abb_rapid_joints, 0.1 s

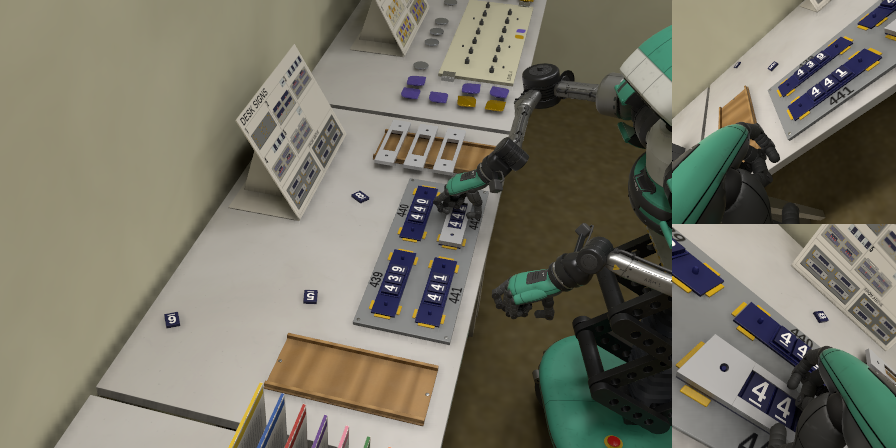R joints 87 45 -86 119 40 -89 89, 518 -110 802, 0 0 -100, 97 -24 0, 25, tips 16 19 106, 16 74 107, 6 44 74, -10 40 66, -22 39 60. L joints 97 103 -81 135 80 -56 22, 433 321 890, 0 -1 -100, -97 24 0, 30, tips 16 -16 107, 16 -78 108, 6 -43 74, -10 -40 66, -21 -39 60. Torso joints 160. Base. Camera 755 1489 2023, 3 -79 -62, -100 -4 0
T_ROB_R: MoveAbsJ [87.5,44.9,-85.9,119.5,39.5,-88.6,89.0], vmax, fine, tool0;
T_ROB_R: g_MoveTo 24.8;
T_ROB_R: Set_thumb [16.4,18.8,106.3];
T_ROB_R: Set_index [16.5,73.7,107.1];
T_ROB_R: Set_middle [6.3,43.6,74.5];
T_ROB_R: Set_ring [-9.5,40.0,66.5];
T_ROB_R: Set_little [-21.6,39.1,59.8];
T_ROB_L: MoveAbsJ [97.3,102.5,-81.0,134.7,80.2,-56.0,22.5], vmax, fine, tool0;
T_ROB_L: g_MoveTo 29.8;
T_ROB_L: Set_thumb [15.8,-15.9,106.9];
T_ROB_L: Set_index [16.1,-77.9,107.7];
T_ROB_L: Set_middle [6.5,-43.4,73.9];
T_ROB_L: Set_ring [-9.5,-39.9,65.7];
T_ROB_L: Set_little [-21.4,-38.7,59.7];
Set_torso [160.5];
Set_base [0.0,0.0,0.0];

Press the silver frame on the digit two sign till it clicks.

T_ROB_R: MoveAbsJ [88.0,45.1,-85.2,119.9,40.6,-89.4,88.5], vmax, fine, tool0;
T_ROB_R: g_MoveTo 26.1;
T_ROB_R: Set_thumb [16.9,18.1,106.6];
T_ROB_R: Set_index [15.5,74.7,110.1];
T_ROB_R: Set_middle [6.3,43.6,74.6];
T_ROB_R: Set_ring [-9.5,39.9,66.6];
T_ROB_R: Set_little [-21.4,39.1,59.9];
T_ROB_L: MoveAbsJ [97.4,102.6,-80.9,134.8,80.3,-56.0,22.4], vmax, fine, tool0;
T_ROB_L: g_MoveTo 29.9;
T_ROB_L: Set_thumb [15.8,-15.1,107.1];
T_ROB_L: Set_index [16.0,-78.1,107.7];
T_ROB_L: Set_middle [6.5,-43.9,73.6];
T_ROB_L: Set_ring [-9.6,-40.4,65.4];
T_ROB_L: Set_little [-20.8,-38.8,59.0];
